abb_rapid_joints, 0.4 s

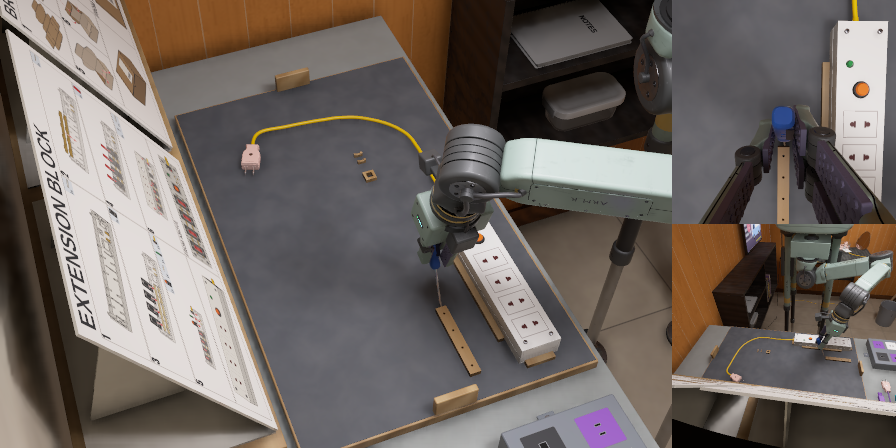R joints -83 109 84 111 56 80 59, 636 116 115, 2 -29 -96, -100 -6 0, 15. Torso joints 606. Base. Camera 972 861 1124, -17 -63 -76, -96 28 -2
MoveAbsJ [-83.1,108.9,83.5,111.3,55.8,80.2,58.6], vmax, fine, tool0;
g_MoveTo 15.2;
Set_torso [606.2];
Set_base [0.0,0.0,0.0];

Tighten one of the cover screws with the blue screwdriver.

MoveAbsJ [-81.0,109.0,81.3,112.1,63.5,86.5,53.7], vmax, fine, tool0;
g_MoveTo 12.2;
Set_base [0.1,0.0,0.0];
